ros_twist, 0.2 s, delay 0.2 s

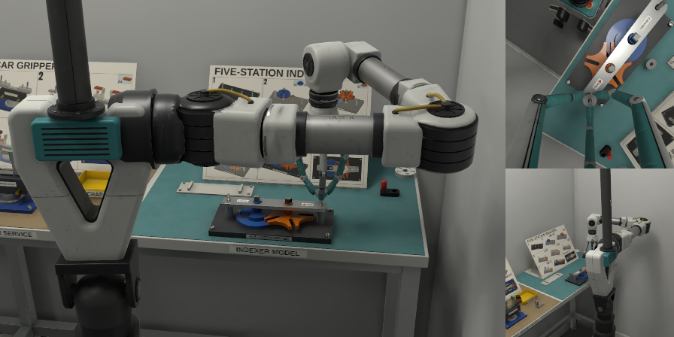R 289 -434 94, 0 0 -100, 100 -5 0, 22, tips 0 -17 199, 15 9 199, -15 9 199. Base. Camera -999 -286 766, 90 0 -43, -1 -100 -2

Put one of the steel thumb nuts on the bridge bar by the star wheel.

twist: {linear: {x: 0.001, y: 0.000, z: -0.013}, angular: {x: 0.00, y: 0.00, z: 0.00}}
gripper: {position: 0.007}
thumb: {thumb_x: 0.000, thumb_y: 0.000, thumb_z: 0.000}
index: {index_x: 0.000, index_y: 0.000, index_z: 0.000}
middle: {middle_x: 0.000, middle_y: 0.000, middle_z: 0.000}
cmd_vel: {linear: {x: 0.000, y: 0.000}, angular: {z: 0.00}}
